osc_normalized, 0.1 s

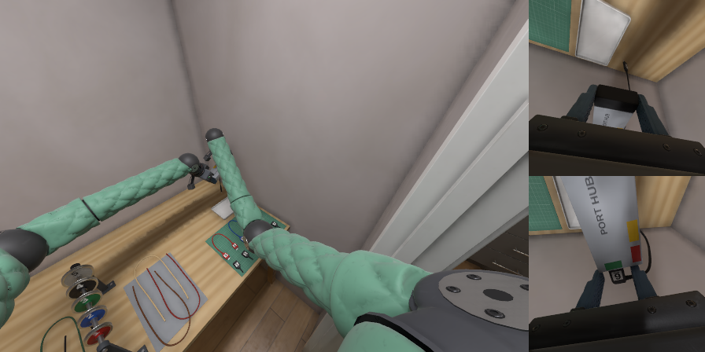R 1017 -121 1094, 34 -17 -92, 71 69 13, 42. L 935 -16 1059, 44 -32 -84, 73 68 12, 60. Base. Camera 137 -29 1652, 74 -28 -61, -35 -94 0

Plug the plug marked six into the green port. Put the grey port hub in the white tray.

[-0.017, 0.006, 0.099, 0.000, 0.000, 0.000, 0.24, 0.001, -0.001, -0.038, 0.000, 0.000, 0.000, 0.08, 0.000, 0.000, 0.000]
